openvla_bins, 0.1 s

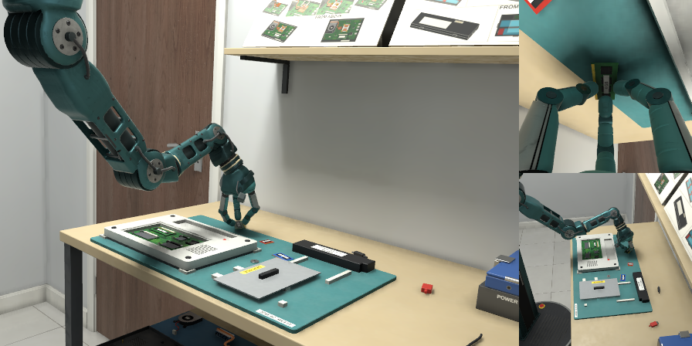R -59 125 1408, 1 88 47, -93 -16 32, 15, tips 0 -20 153, 18 10 153, -6 3 147. Base. Camera 416, 5 -98 -17

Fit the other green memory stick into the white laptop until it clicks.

121 121 122 140 128 113 0 128 128 128 128 128 128 128 128 128 128 128 128
